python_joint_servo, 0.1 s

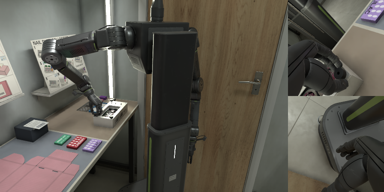R joints 2 22 -118 37 -31 -17 26, 0 -291 511, 29 -49 -82, -41 71 -57, 81, tips 13 -10 103, 18 89 104, 3 90 105, -11 90 102, -24 88 86. L joints 71 63 -122 106 106 -59 -121, 260 277 837, 0 0 -100, 87 49 0, 23, tips 14 -22 104, 20 -57 106, 5 -58 106, -8 -34 48, -18 -33 44. Torso joints 830. Base. Camera -882 588 1400, 81 -46 -36, -48 -88 2
right.servo_j([0.027, 0.380, -2.065, 0.651, -0.541, -0.302, 0.456])
right.gripper.move(0.081)
right.move_thumb(0.013, -0.010, 0.103)
right.move_index(0.018, 0.089, 0.104)
right.move_middle(0.003, 0.090, 0.105)
right.move_ring(-0.011, 0.090, 0.102)
right.move_little(-0.024, 0.088, 0.086)
left.servo_j([1.239, 1.095, -2.135, 1.857, 1.844, -1.026, -2.104])
left.gripper.move(0.023)
left.move_thumb(0.014, -0.022, 0.104)
left.move_index(0.020, -0.057, 0.106)
left.move_middle(0.005, -0.058, 0.106)
left.move_ring(-0.008, -0.034, 0.048)
left.move_little(-0.018, -0.033, 0.044)
torso.move(0.830)
base.move(0.000, 0.000, 0.000)

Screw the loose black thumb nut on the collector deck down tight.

left.servo_j([1.173, 1.272, -2.105, 1.907, 1.978, -0.720, -1.845])
left.gripper.move(0.024)
left.move_thumb(0.013, -0.021, 0.104)
left.move_index(0.020, -0.058, 0.106)
left.move_ring(-0.008, -0.034, 0.050)
left.move_little(-0.017, -0.033, 0.047)
